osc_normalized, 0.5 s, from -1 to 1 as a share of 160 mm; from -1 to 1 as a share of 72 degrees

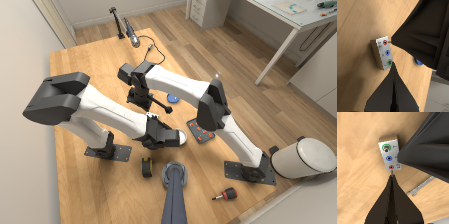R 263 164 51, 6 26 -96, -98 18 -1, 2. L 233 130 49, 76 1 -65, 55 -53 64, 0. Camera -92 10 631, 53 8 -85, 15 -99 0

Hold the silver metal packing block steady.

[0.000, 0.003, -0.012, -0.003, 0.000, 0.000, 1.00, 0.019, 0.005, -0.049, -0.005, 0.001, 0.004, 1.00]
